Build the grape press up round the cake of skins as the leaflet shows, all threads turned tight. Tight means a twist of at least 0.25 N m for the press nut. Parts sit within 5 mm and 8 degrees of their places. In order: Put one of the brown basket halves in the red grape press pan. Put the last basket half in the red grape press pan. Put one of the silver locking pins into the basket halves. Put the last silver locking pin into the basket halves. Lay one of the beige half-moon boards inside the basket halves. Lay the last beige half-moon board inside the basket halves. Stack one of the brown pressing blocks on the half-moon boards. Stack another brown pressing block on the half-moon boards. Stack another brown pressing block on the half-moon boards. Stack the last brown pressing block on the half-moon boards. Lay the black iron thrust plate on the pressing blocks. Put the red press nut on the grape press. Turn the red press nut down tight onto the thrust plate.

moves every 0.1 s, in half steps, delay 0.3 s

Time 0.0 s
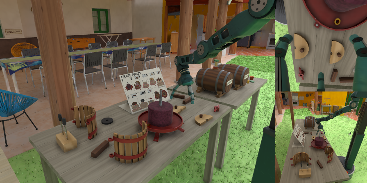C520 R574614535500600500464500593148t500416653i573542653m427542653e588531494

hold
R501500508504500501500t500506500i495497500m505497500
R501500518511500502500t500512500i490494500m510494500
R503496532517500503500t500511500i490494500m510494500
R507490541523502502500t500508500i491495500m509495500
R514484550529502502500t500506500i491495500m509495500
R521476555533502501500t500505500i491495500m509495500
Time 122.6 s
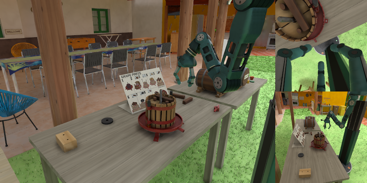C520 R568577499501600500598499478055t500464652i531518653m469518653e595561448

B464500499
B476500500
B489500499
B498500494
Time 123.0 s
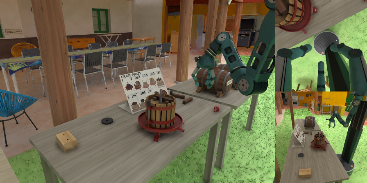C520 R589577490500600500598500478055t500464652i531518653m469518653e616561438

B501500484
B501500471
R504500501 B500500458
B500500446
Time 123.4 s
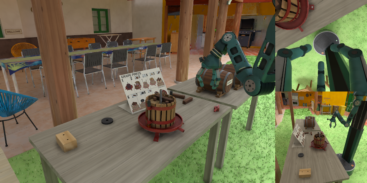C520 R593577489501600500597499477055t500464652i531518653m469518653e622561435

B500500437
B500500429
B500500423
B500500419
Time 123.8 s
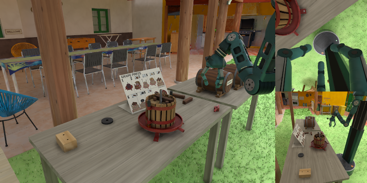C520 R603577495501600500594499465055t500464652i531518653m469518653e625561438

B500500417
B500500418
B500500421
B500500426
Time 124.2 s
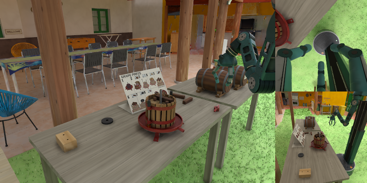C520 R622577502501600499584499445055t500464652i531518653m469518653e631561441

B500500433
B500500442
B500500453
B500500465
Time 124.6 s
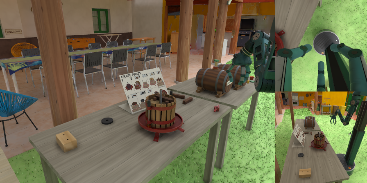C520 R643577504500600499570499428055t500464652i531518653m469518653e638561443

B500500478
R498500500 B500500490
R496500501 B505500498
B514500501
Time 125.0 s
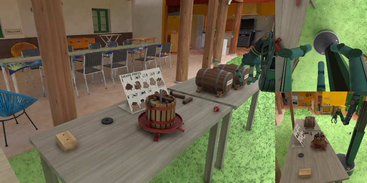C520 R655577504500600499560499420055t500464652i531518653m469518653e643561444

B525500501
B534500500
B544500500
B552500500
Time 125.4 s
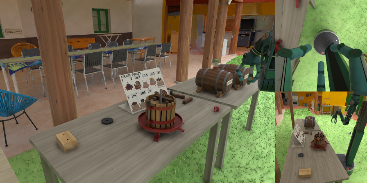C520 R654577506500600500560500420055t500464652i531518653m469518653e642561446

B560500500
B566500499
B569500499
B572500499
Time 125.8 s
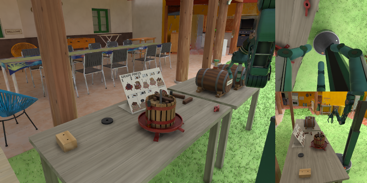C520 R648577521500600499559499420055t500464652i531518653m469518653e636561461

B573500499
B572500499
B570500499
B567500499
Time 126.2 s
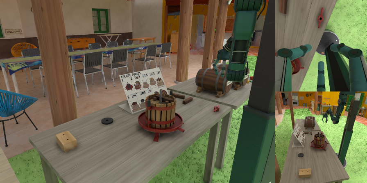C520 R636577546500600499559499420055t500464652i531518653m469518653e624561487

B562500499
B555500500
B547500500
B538500500
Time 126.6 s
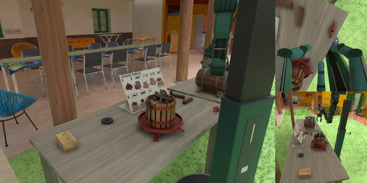C520 R624577576500600499559499419055t500464652i531518653m469518653e613561513

B528500500
B518500500
hold
hold
